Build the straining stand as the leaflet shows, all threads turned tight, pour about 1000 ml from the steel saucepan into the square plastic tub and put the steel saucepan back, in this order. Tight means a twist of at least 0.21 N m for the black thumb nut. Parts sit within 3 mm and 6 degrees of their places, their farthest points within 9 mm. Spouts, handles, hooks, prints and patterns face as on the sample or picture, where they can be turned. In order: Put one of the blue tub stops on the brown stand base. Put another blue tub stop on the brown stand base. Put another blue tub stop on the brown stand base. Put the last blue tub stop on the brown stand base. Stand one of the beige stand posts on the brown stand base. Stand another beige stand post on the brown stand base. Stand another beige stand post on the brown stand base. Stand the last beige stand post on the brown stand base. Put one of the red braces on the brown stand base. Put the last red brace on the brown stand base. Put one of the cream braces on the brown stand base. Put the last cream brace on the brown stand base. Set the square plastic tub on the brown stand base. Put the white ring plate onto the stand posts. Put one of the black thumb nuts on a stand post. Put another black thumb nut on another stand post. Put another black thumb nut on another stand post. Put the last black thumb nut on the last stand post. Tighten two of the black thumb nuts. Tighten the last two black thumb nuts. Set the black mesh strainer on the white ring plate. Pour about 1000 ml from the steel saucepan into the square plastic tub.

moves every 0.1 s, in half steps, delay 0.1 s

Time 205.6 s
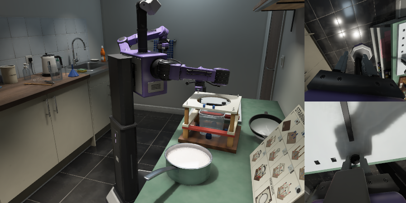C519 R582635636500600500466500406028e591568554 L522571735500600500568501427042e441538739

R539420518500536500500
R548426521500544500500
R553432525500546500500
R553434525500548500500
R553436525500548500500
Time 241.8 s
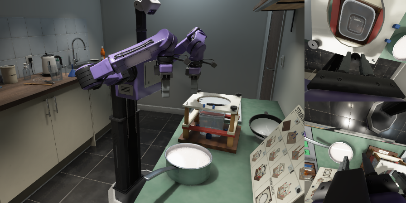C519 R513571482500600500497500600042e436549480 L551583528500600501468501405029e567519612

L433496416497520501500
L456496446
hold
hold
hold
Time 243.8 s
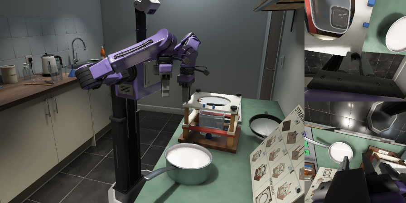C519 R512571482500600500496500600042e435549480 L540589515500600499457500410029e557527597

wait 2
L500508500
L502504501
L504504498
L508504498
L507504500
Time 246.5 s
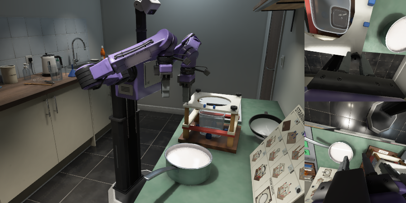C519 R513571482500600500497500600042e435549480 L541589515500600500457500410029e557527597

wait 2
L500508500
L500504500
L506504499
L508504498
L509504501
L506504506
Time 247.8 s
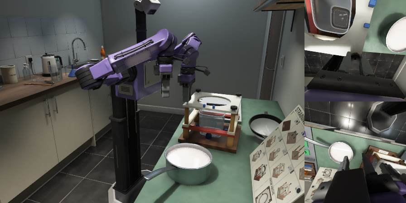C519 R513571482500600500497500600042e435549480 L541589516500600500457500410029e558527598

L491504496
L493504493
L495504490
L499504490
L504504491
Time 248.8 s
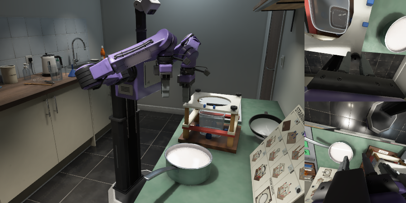C519 R512571482500600500496500600042e436549480 L541589514500600500457500410029e556528596

L498504506
L495508504
L496512502
hold
hold
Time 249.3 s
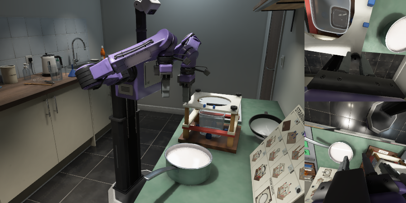C519 R513571482500600500497500600042e436549480 L541589515500600500457500410029e557527597

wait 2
L502504501
L502498501
L504496498
L506496494
L503504495
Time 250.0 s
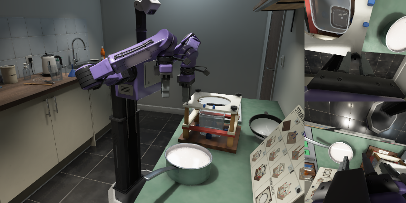C519 R513571482500600500497500600042e436549480 L541589515500600500457500410029e557527597

L501512498
L500514500
hold
hold
hold
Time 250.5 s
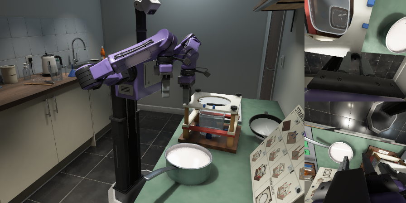C519 R513571482500600500496500600042e436549480 L541591514500600500457500410029e557528597

hold
hold
Le494494498
hold
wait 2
R504500500
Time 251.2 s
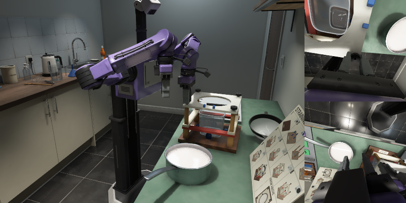C519 R513571482500600500497500600042e436549480 L541591515500600500457500410029e556527597

R533506500 L500504500
R569512499500500500503 L499508497500498500514
R604518501e593490484
R628522501 L501502498
R638524501 L502474501
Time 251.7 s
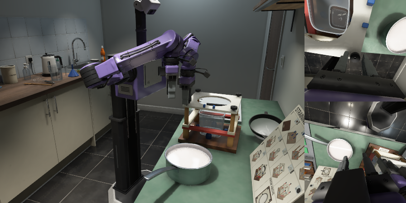C519 R521572482500600500497500600045e443548478 L541592514500600500457500410043e556528596

R640524500 L499446502500496500500
R639524502 L490436505500484500500
R637522502 L482448510500470500500
R625522502 L474470512500460500500e487478509
R604518501 L474486512500454500500e495484508
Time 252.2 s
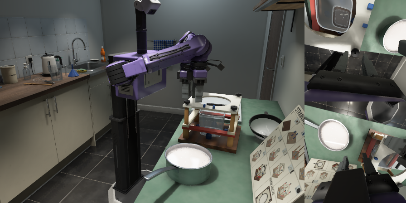C519 R546577482499600500497499600045e469546479 L540584514500600500462500408043e554524597

R569512499 L474498512500452500500e496488507
R536506499 L472500510500452500500e491486506
L471502512500452500500e493486507
L468500513500452500500e497492505
L470500514500452500500e502496504
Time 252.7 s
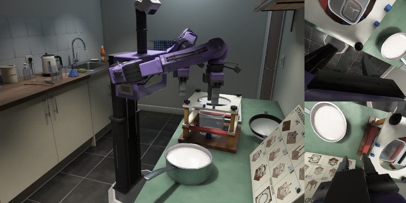C519 R563580482499600500497500600045e482546483 L535582517500600500493500400043e552521599

L472500513500452500500e502498504
L474502512500452500500e498494503
L472502510499450502500e496494502
L469502511500452500500e498496503
L471502512500452500500e502500501
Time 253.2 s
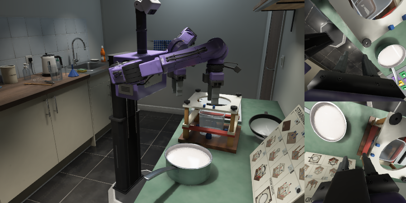C519 R563580482500600500497500600045e481546483 L529582519501600500527500404043e552519600

L472500513500452500500e502498501
L474502512500454500500e496494502
L480500509500466500500
hold
L496500502
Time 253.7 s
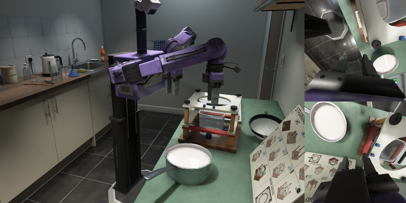C519 R563580482500600500497500600045e481546483 L523582521501600500560500420043e551518600

hold
hold
hold
hold
hold
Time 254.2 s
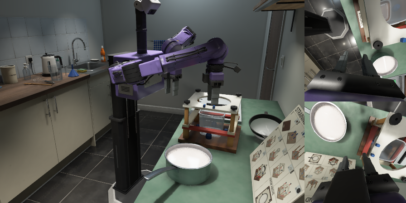C519 R563580482500600500497500600045e481546483 L523582522501600500562500422043e551518600

Le515516495
Le529530492
Le538546489
Le536548488
hold
hold
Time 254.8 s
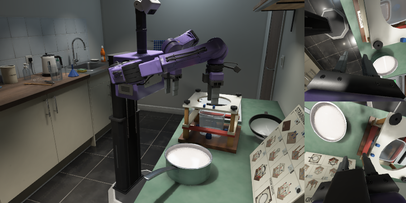C519 R563580482500600500497500600045e481546483 L522582522501600500562500421043e556524599

hold
hold
hold
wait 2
B500500503
B500500509
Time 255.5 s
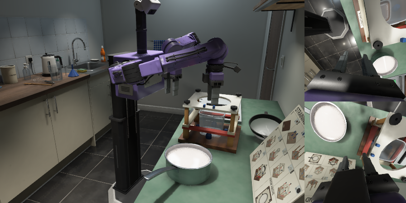C519 R563580482500600500497500600045e481546483 L523582522501600500562500421043e557526598

B500500517
B500500524
B500500530
R503500502 B500500537
L502498501 B500500543
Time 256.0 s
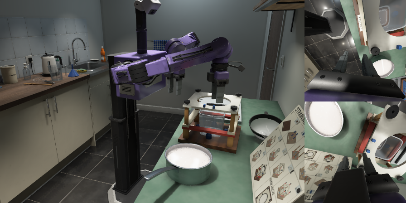C519 R570580487500600500491500600045e489546483 L528582525501600500567500425043e558526603

B500500549
R501498503 B500500554
B500500559
R501498503 L501500503 B500500564
R501500503 B500500569
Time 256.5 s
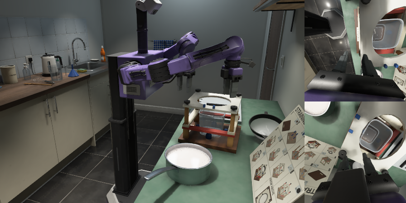C519 R590580506500600500474500596045e511546488 L542582535501600500578500438043e558526618

R501500503 B500500574
L501500503499498502500 B500500578
B500500582
B500500585
L499500502500500500500 B500500587
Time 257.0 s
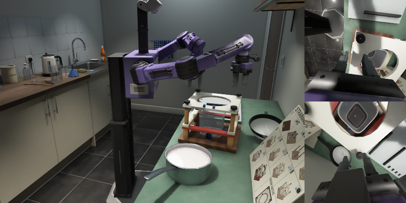C519 R613580539500600500450500587045e541546501 L559582555500600500592500461043e553526639

B500500589
R499498502 B500500591
B500500593
B500500594
B500500594
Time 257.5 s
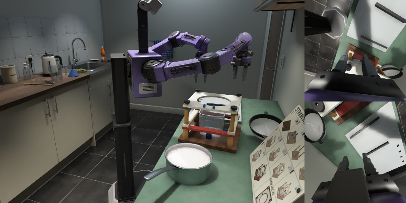C519 R628580585500600500426500567045e571546527 L571582584500600500600500491043e540526662

R499500502 B500500594
B500500593
B500500592
B500500590
B500500588
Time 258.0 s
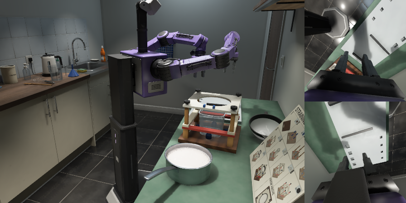C519 R628580635500600500408500540045e592546562 L574582616500600500597500523043e520526680

B500500585
B500500582
B500500578
R499498497 B500500574
B500500570
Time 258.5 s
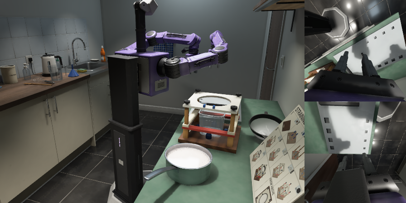C519 R616580675500600500401500515045e601546598 L569582642500600500588500547043e498526691

B500500565
B500500560
R501500498 B500500554
L501500498 B500500549
B500500543
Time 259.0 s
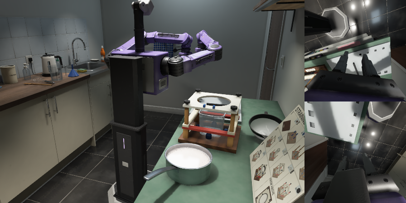C519 R595580707500600500401500490045e600546626 L558582664500600500574500568043e480526694

B500500537
B500500530
R501500498 B500500524
L501498498 B500500517
R502500497 L502498497500502500500 B500500510
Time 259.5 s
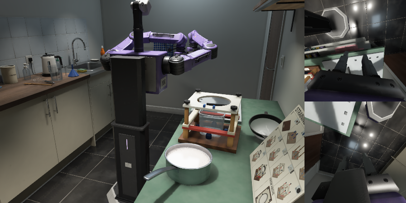C519 R583580721500600500402500478045e597546641 L552582674500600500565500576043e469526694

B499500504
L501500498 B493500501
B482500500
B470500499
B458500499
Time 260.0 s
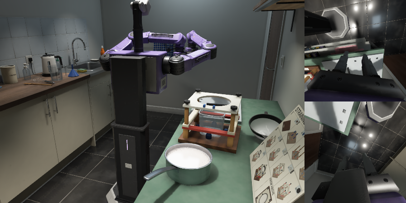C519 R580580722500600500403500476045e596546641 L550583675500600500564500577043e467526691

B449500499
B440500500
B434500500
B430500500
B428500499
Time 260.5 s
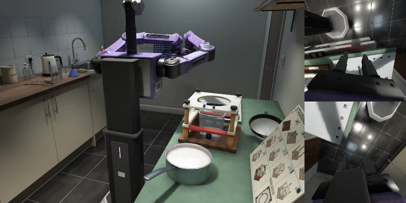C519 R571580697500600500403500476045e587546617 L540582649500600500564500577043e458526667

B427500499
B429500499
B434500500
B440500500
B448500500
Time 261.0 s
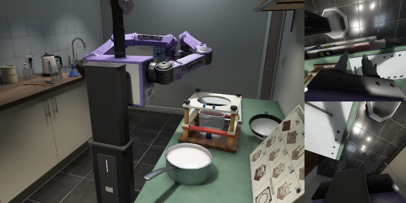C519 R559580666500600500403500476045e574546584 L528582618500600500564500577043e445526634

B457500500
B468500500
B480500500
B492500499
B499500493
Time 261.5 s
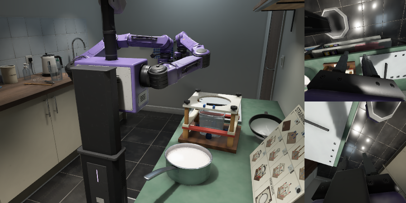C519 R551579645500600501403500476045e567546565 L520582597500600500564500577043e438526616

B501500483
B500500471
R502496494 L502498494 B500500460
R501496491 L501498491 B500500449
R502498494 B500500439
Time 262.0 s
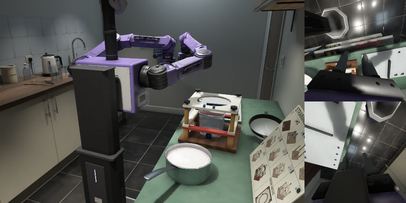C519 R556580639500600500402500481045e568546556 L523583594500600500568500573043e443526616

R503502499 B500500431
R503502499500502500500 B500500425
L499500497 B500500420
B500500416
R499498497 B500500413
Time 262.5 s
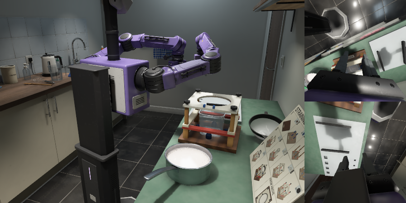C519 R580580607500600500400500507045e571546526 L536582571500600500584500554043e463526613

B500500413
L500500500 B500500414
B500500417
B500500422
B500500428
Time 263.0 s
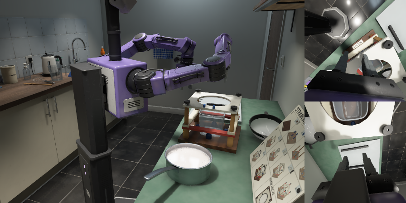C519 R596580563500600500407500536045e564546488 L544582542500600500596500526043e487526603

B500500436
B500500444
B500500455
R500498504 B500500465
L500498504 B500500477
